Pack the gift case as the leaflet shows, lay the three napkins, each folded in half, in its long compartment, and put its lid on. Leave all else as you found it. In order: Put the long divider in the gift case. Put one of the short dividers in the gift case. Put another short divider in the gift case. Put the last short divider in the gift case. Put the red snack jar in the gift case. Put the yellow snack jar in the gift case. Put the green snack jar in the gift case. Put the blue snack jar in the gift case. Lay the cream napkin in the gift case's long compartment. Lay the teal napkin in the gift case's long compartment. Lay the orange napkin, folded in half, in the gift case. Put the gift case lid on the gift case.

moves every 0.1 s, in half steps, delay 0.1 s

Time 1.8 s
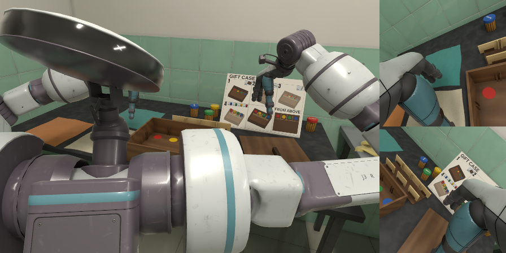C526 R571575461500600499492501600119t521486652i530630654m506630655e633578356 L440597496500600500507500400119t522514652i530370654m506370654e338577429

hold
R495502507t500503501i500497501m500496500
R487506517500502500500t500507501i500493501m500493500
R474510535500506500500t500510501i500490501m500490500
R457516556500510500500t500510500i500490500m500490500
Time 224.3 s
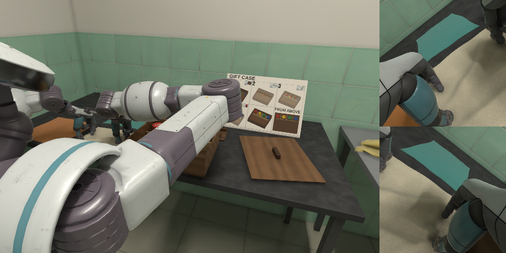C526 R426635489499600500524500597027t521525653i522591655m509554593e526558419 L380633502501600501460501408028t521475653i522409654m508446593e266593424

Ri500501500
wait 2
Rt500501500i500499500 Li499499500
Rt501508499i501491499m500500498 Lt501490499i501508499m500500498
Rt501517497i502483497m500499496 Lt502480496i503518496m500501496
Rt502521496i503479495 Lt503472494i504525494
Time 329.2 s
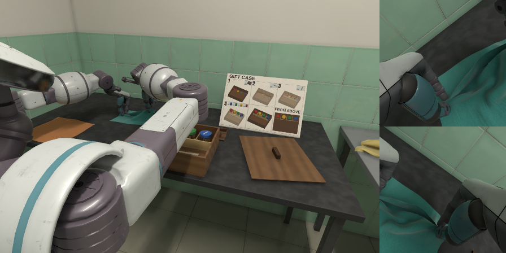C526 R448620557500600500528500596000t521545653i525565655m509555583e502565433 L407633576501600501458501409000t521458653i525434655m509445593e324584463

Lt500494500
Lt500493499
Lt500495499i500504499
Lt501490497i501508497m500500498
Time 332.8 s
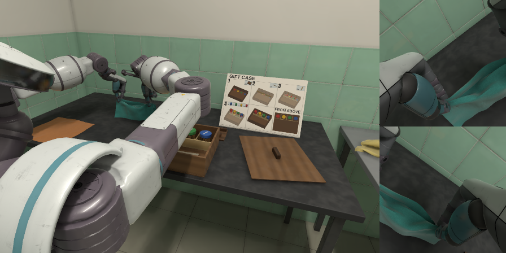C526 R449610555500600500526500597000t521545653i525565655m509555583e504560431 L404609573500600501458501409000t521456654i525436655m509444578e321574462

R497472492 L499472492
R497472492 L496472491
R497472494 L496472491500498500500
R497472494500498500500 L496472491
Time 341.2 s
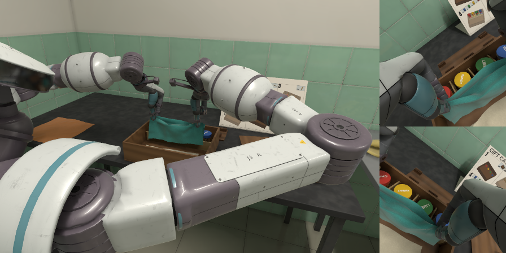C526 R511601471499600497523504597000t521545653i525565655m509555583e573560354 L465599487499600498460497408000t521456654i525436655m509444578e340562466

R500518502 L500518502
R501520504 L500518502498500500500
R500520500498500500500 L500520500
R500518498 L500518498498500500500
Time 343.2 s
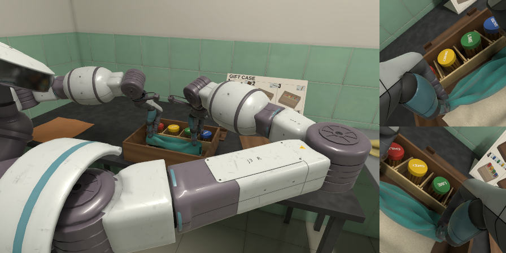C526 R508619462496599483523517596000t521545653i525565655m509555583e574565353 L462617478493599485461484409000t521456654i525436655m509444578e340571466

R493516483494500501500 L495516483494500501500e494502499
R493516483494500501500 L495514483494500501500
R495516483494500501500 L495516483494500503500
R495516485494500503500 L495516485494500503500
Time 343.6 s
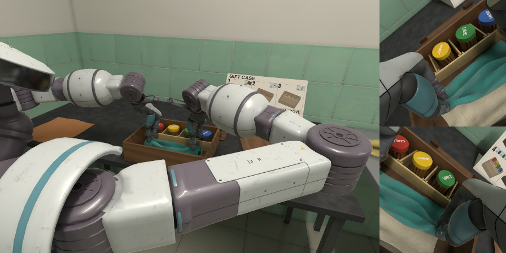C526 R507622458495598479523521595000t521545653i525565655m509555583e574565352 L461620474492598482461480410000t521457654i525436655m509444578e339572466

R496510489 L496512489
R497506492498500500500 L497506492
hold
L500502498
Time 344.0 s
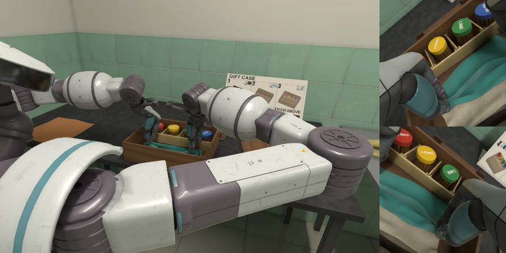C526 R506624455494597477523524594000t521545653i525565655m509555583e574566351 L460623471491597479461477411000t521457654i525436655m509444578e339573466

hold
hold
hold
R500502498498500500500 L500500498498500500500
R499504496 L499502496
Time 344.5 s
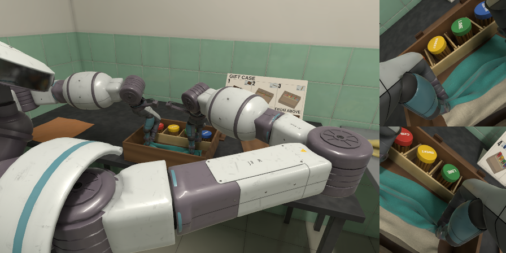C526 R506624455494597477523524594000t521545653i525565655m509555583e574566352 L460623471491597479461477411000t521457654i525436655m509444578e339573466

R497506492496500501500 L497506492496500503500
R496508489494500501500 L496508489494500503500
R496510487492500501500 L496510487492500503500
R495510485492500503500 L495510485492500503500
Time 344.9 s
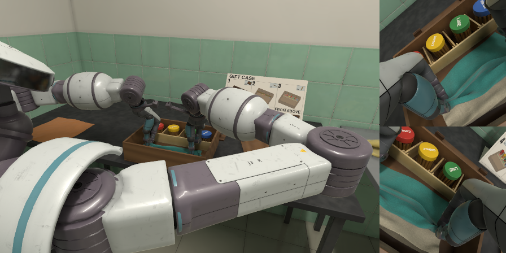C526 R505625454494596474522527594000t521545653i525565655m509555583e574567352 L460624470490597477462474411000t521457654i525436655m509444578e339574466

R493510485492500503500 L495510485492500503500
R495510485492500501500 L495508485492500503500
R496510487492500501500 L496508487492500503500
R496510489492500501500 L496508489494500503500
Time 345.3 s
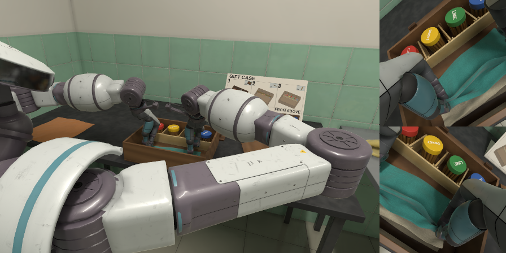C526 R504627450492595469522532592000t521545653i525565655m509555583e574567352 L458626466487595472462469413000t521457654i525436655m509444578e339575466

R496508491 L496508491496500501500
R497504494496500501500 L497506492496500501500
R499502496
hold
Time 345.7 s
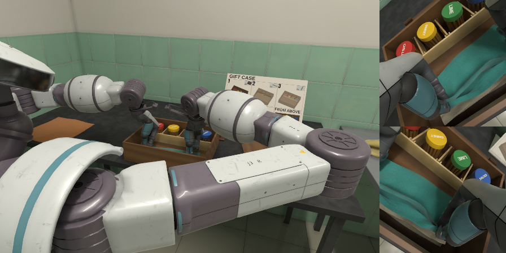C526 R503629448492593465522536591000t521545653i525565655m509555583e574568352 L458628464486594468463466414000t521457654i525436655m509444578e339577466

hold
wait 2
Rt500503499i500497499m500500502 Lt501493498i501504499m500501503
Rt500497500i499506500m500499507 Lt501500499i499493500m500502509
Rt500493500i498515501m500500508 Lt500505499i498485501m500501509
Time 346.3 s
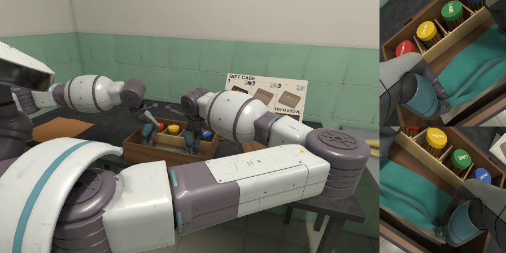C526 R503629448492593465522536591000t521545653i525565655m509555583e574568352 L458628464486594468463465414000t521456654i525436655m509444579e339577466

Rt500492500i498514500m500500507 Lt501507499i498484500m500500508
Ri499508500 Lt500506500i499491500m500500507
Rt500498500 Lt500502500m500500503
Lm499500502
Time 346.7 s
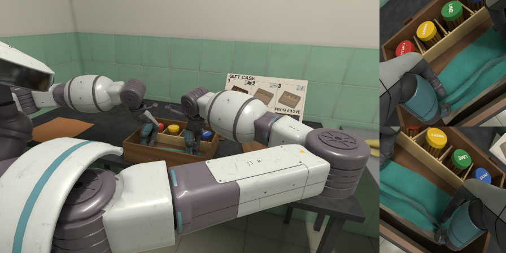C526 R503629448492593465522536591008t521538653i523579655m509554592e574568352 L458628464486594468463465414008t521462653i523421655m509446591e339577466

hold
Lm500500501
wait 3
R498498498498500500500 L500498498496500501500
R497496494494500501500 L499496494492500503500
R497492492490500502500e497488509 L499494492491500504500
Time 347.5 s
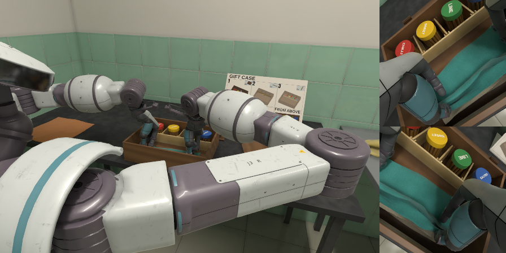C526 R503629448491593464522537590009t521538653i523579655m509554593e574568352 L457627463486593466463463415009t521462653i523421655m509446593e339577466

R499492492489500504500 L499492492491500504500e506490501
R499490494489500504500 L497490494491500504500
R499486494 L499484494
R497484494496500501500 L499484496496500503500
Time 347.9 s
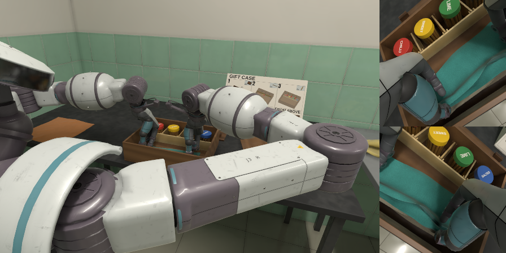C526 R502627446489590457521544587009t521538653i523579655m509554593e574566354 L457625462483590460464457417009t521462653i523421655m509446593e341575466

R499480496 L499480496
R500478498 L500478498
R500476498502500500500 L500476498502500500500
R500474498 L500474500
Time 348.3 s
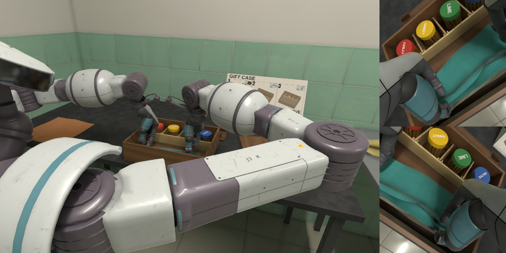C526 R502623445489589457521545587009t521538653i523579655m509554593e574565354 L457621461483590460464456417009t521462653i523421655m509446593e341574466

R500470502504500497500 L500470500506500497500
R501466504508500497500 L501466504508502497500
R501460508512500498500 L501460506511500496500
R503456508514500498500 L502456510511500494500e491468497
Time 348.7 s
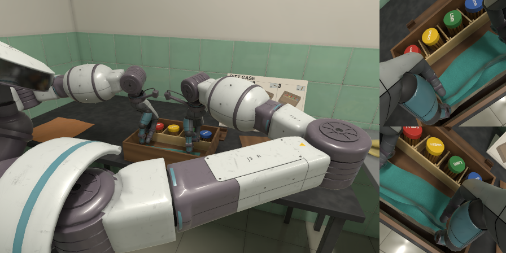C526 R502616446491591461521541589009t521538653i523579655m509554593e574563353 L457615462484592464463460416009t521462653i523421655m509446593e341571466

R503454508514500498500 L504454509513500494500
R503454508515500495500 L502454510515500493500
R504458509515500495500 L503458508513500496500
R502460510514500498500e500484490 L503462508511500496500e502488500
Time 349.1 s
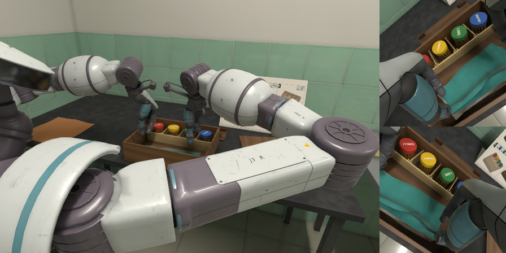C526 R503607448493595470522530593009t521538653i523579655m509554593e574561351 L458606464488596473462471412009t521462653i523421655m509446593e340564466

R501470508510500498500 L503470508509500496500e498482498
R503480504506500499500 L501480506508500497500
hold
L500498500
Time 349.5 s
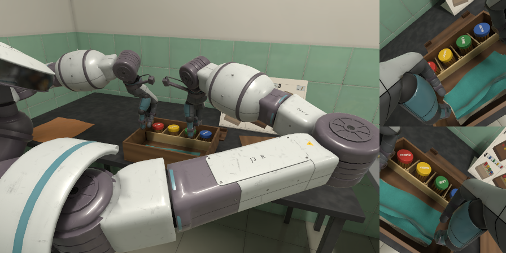C526 R504602450494597476523524594009t521538653i523579655m509554593e574558349 L458600466491597479461477411009t521462653i523421655m509446593e339561465

hold
R500500500
R498500500t500499500 L498500500t500502500i500499500
R494498501t500496500i499504500 L494500501t500506500i499495500
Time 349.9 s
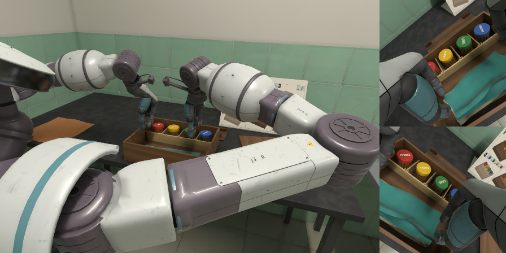C526 R504602449494597476523524594009t521538653i523579655m509554593e574558349 L458600466491597479461477411009t521462653i523421655m509446593e339561465

R487498504502500500500t500492500i499508499 L485500505t500509500i499492500
R472498511t500490500i499510499 L472498511502500500500t500510500i498490499
R456498518504500499500t500489500i499511500 L456496516504500497500t500511500i498489499
R439496523506500497500t500489500i499511500 L439496523504500497500t500511500i499489500
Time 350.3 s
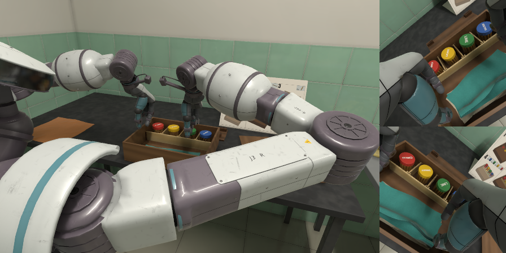C526 R500601451494597477523523595022t521529653i522588654m509554593e574558351 L454600467491598480461478411024t521472653i522412654m509446593e336561465

R428494527506500497500t500489500i499511500 L426496528504500497500t500511500i499489500e423502481
R422494528506500499500t500489500i499510500 L420494531506500497500t500511500i500489500e417500476
R420494531506500499500t501489500i500510500e469478566 L418494531506500497500t500511500i500489500e416504472
R420494531508500499500t500489500i500510500e466476569 L418494529506500499500t500510500i500491500e415508471
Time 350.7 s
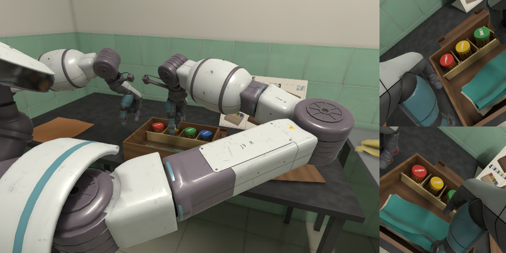C526 R485600457495598481523519595043t521515653i521602655m509554593e569556363 L439599473493598484461482410045t521486653i521397654m509446593e321562461

R420492531508500499500e464478570 L418494531506500499500e419506468
R420494529506500499500t500496500e461484568 L416496531506500497500e420512464
R422494530506500499500e457484569 L418494531506500497500e418510460
R420494531508500499500e457484567 L418496531506500497500
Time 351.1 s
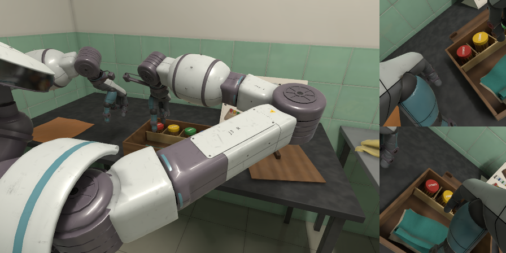C526 R469599463497599486523514596056t521506653i521610655m509554593e562551378 L423598479495599488460487409056t521494653i521390654m509446593e303564455

R420496529508500499500e451484568 L418496531506500499500
R420496529506500499500e451486566 L418498531504500499500
R422500530504500499500e449488564 L420498531504500499500
R424504530504500499500e444490563 L420504531504500499500
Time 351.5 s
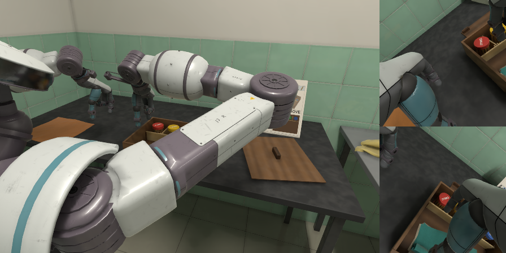C526 R453598469498599490524510597056t521506653i521610655m509554593e552548392 L406597486496600491460490409056t521494653i521390654m509446593e288565446

R422506530504500499500e442490561 L422504530504500499500
R424508528504500499500e443492557 L422508528
R424508528e443496555 L422508528502500498500
R424508530e439496554 L424508530
